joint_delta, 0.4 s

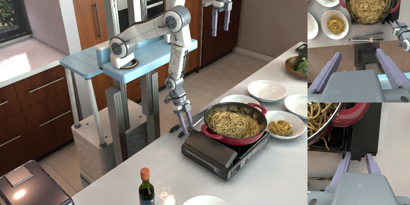R joints -13 54 136 10 -31 4, 636 -127 130, 37 -1 -93, -1 -100 1, 34. L joints -11 1 102 0 77 11, 605 122 539, 0 0 -100, 0 -100 0, 80. Torso joints 984. Camera 1402 -1058 1081, -61 57 -55, 70 71 -4

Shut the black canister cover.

R472551468512481517499
